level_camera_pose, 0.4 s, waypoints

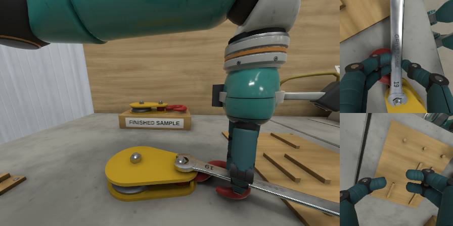R 379 15 173, 0 100 -1, -94 0 -35, 29, tips 0 -24 129, 12 22 130, -12 22 130. L 103 130 141, 4 100 -3, -53 -1 -85, 14, tips 0 16 145, 12 -15 146, -12 -15 146. Base. Head 4 14. Camera 174, 0 24 97, 100 0 0
R595504293500600499406500465029t500500500i500500500m500500500 L526532285504600497447499415014t500500500i500500500m500500500 B500500500 E500500

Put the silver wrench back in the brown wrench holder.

L524532283503600496436499423000t500480491i500517493m500517493
